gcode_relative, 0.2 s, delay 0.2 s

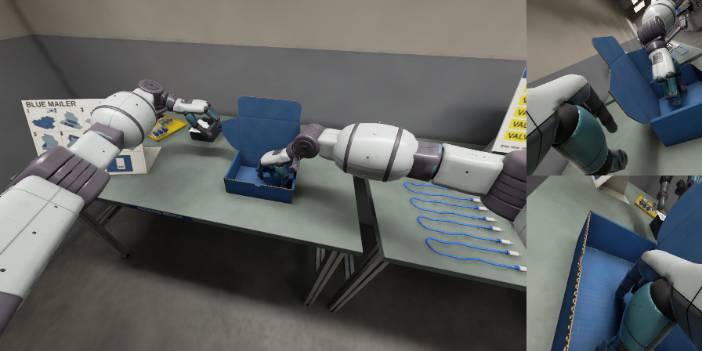R 745 -35 22, 0 0 -100, 55 84 0, 52, tips 22 8 153, 21 107 154, 9 54 93. L 915 202 149, 3 -47 -88, -5 88 -47, 17, tips 22 -32 153, 23 -84 155, 9 -54 93. Base. Camera 199 -1 585, 72 0 -70, 0 -100 0

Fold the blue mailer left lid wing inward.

T1 G91 G1 X0.0 Y0.0 Z0.0 A0.0 B0.0 C0.0 S55.5
T1 M100 (index) 0.3 1.3 0.6
T2 G91 G1 X-4.5 Y-7.0 Z-0.1 A0.0 B0.0 C0.0 S16.7
